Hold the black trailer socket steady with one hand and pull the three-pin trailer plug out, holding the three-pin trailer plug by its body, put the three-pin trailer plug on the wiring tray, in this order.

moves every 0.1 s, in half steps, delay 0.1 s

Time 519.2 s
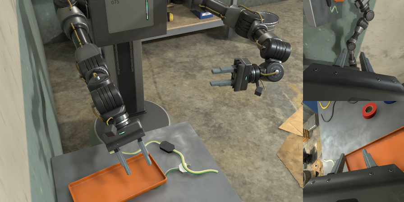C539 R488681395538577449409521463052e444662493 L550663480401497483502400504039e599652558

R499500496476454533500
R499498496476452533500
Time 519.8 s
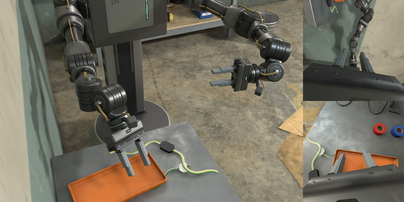C539 R489681394536577447435480426052e435655488 L550663480401497483502400503039e599652558

R507496504477450529500
R513496511478450525500
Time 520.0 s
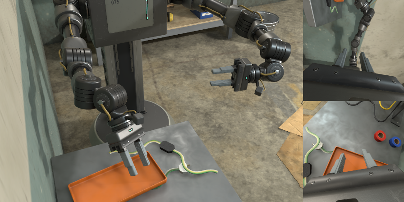C539 R490681394537576447456464418052e432645486 L550663480401497483502400504039e599652558

R523500539490466509500e479490491
R536512580510488489500e465548495
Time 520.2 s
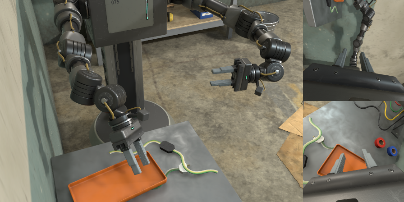C539 R492680397540575448470457415052e431642485 L550663480401497483502400504039e599652558

R538524606528510480500e471570499
R535530615538524480500
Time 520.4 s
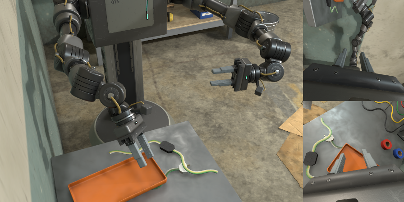C539 R496683407544577454466467412052e427650485 L550663480401497483502400503039e599652558

R526522599536528486500
R519518580530522494500
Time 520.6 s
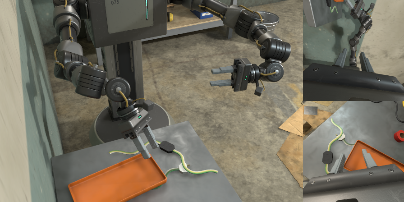C539 R498685416545579458458477412052e427653486 L550663480401497483502400503039e599652558

R513512563524516498500e510486499
R511512559523516500500e489458490
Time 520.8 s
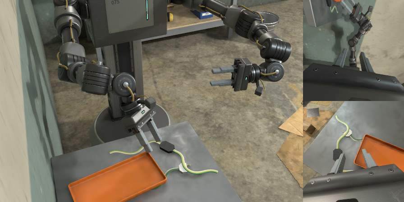C539 R500688425542583463451487414052e429655486 L550663480401497483502400504039e599652558

R508514562524516504500e478438487
R507518566524516506500e485434490
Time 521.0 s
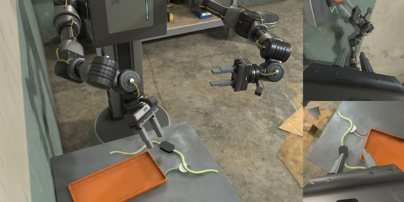C539 R501689431539586467446493416052e427650485 L550663480401497483502400503039e599652558

R505514559520514507500e497446495
R503510543516510506500e504464499
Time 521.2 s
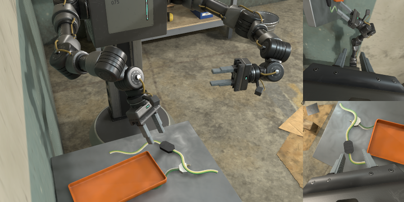C539 R501691436536588471443496418052e426646485 L550663480401497483502400504039e599652558

R504504524e506482500
Re502490499
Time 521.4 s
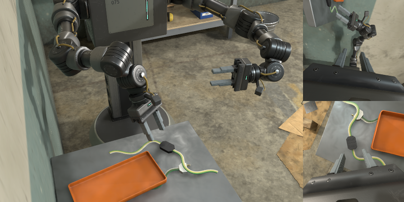C539 R501692440534591474440499420052e427642484 L550663480401497483502400504039e599652558

hold
hold
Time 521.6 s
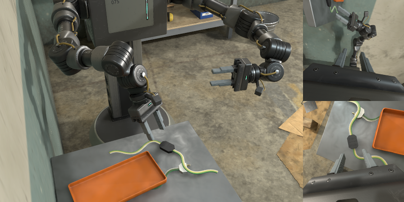C539 R501692440534591474440500420052e427642484 L550663480401497483502400503039e599653558

hold
hold
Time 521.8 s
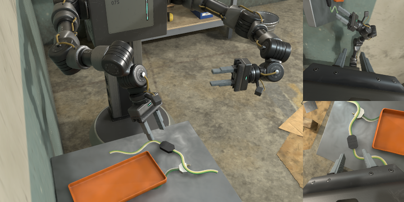C539 R501692440534591475441500420052e427641484 L550663480401497483502400504039e599652558

L500500500
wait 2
R510508491
R520518482500502500500e524488506 Le501500502
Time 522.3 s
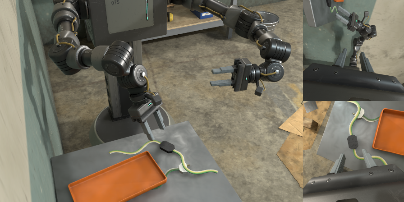C539 R501692440534591475441500420052e427641484 L550663480401497483502400504039e599652558

R524526481e526484505
R520528482e520490505
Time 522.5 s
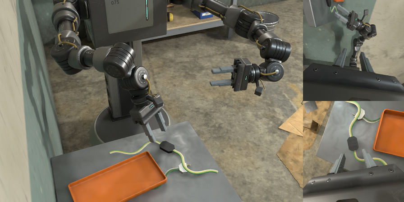C539 R504694437534591475440500420052e431640485 L550663480401497483502400504039e599652558

R513526488
R508524492
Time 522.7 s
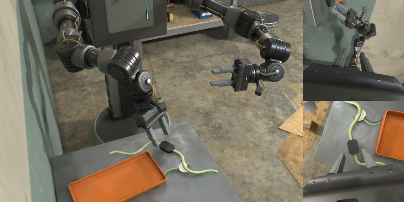C539 R506697436534591475440500420052e433640486 L550663480401497483502400504039e599652558

R507516494
R505512497
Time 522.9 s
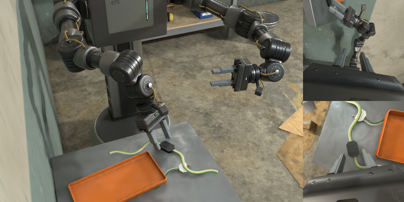C539 R507700435534591475440500420052e434640486 L550663480401497483502400504039e599652558

hold
hold
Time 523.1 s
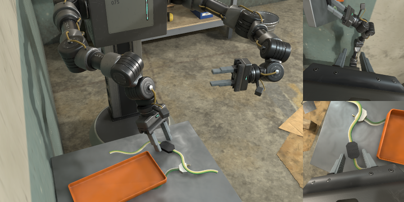C539 R507701435534591474440500420052e434641486 L550663480401497483502400504039e599652558

hold
R498500501500500500460
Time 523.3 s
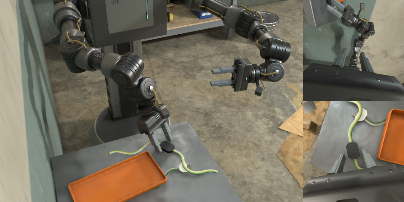C539 R507701435534591474440500420052e434641486 L550663480401497483502400504039e599652558

R500500500500500500460
R500500500500500500460
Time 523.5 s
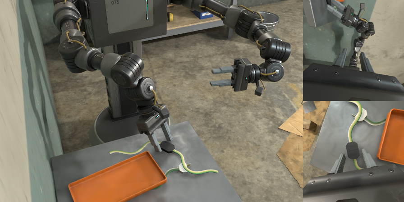C539 R507701435534591474440500420052e434641486 L550663480401497483502400504039e599652558

R500498500500500500460
hold
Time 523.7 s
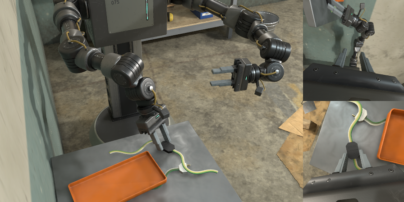C539 R507701435534591474440500420034e434641486 L550663480401497483502400504039e599652558

hold
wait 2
R501476502
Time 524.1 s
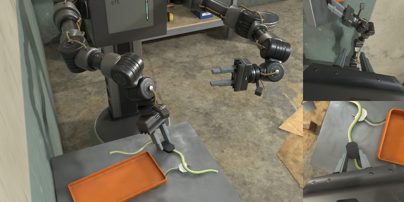C539 R507700435534591474440500420034e434641486 L550663480401497483502400504039e599652558

R501452502
R500422500
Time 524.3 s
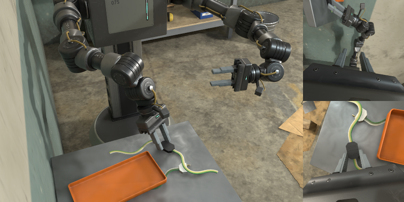C539 R507698435534591474440500420034e434638486 L550663480401497483502400503039e599652558

R501406504e512428507
R507394517500498500500e507408511
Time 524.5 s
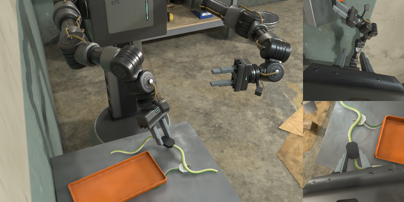C539 R507690435534590474440500420034e435631487 L550663480401497483502400504039e599652558

R512396536500496500500e499408513
R520410561499494502500e496416516
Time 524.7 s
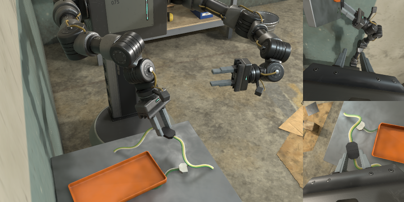C539 R508679437534590474441500420034e435622488 L550663480401497483502400503039e599652558

R528428582499492502500e492422517
R534450597499488502500e492432517
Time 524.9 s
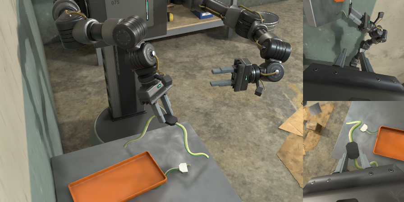C539 R510670444534590474442499418034e434614490 L550663480401497483502400504039e599652558

R538464604498488501500e495436520
R538476604498488501500e502438524
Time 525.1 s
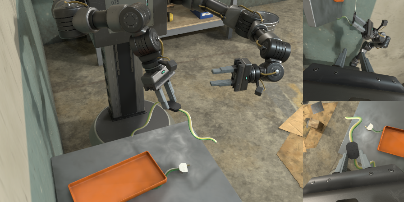C539 R513666451534590475445498417034e434611490 L550663480401497483502400504039e599652558

R534486598501490502500e512442528
R529492587501492502500e514458523
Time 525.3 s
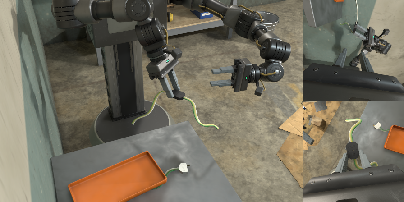C539 R517664461535590475448497415034e434604493 L550663480401497483502400503039e599652558

R525498572500494500500
R518500553500494500500
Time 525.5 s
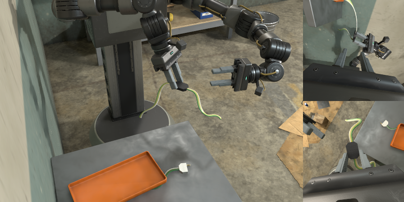C539 R521663472535591476451496413034e436599496 L550663480401497483502400504039e599652558

R514500538
R508500521
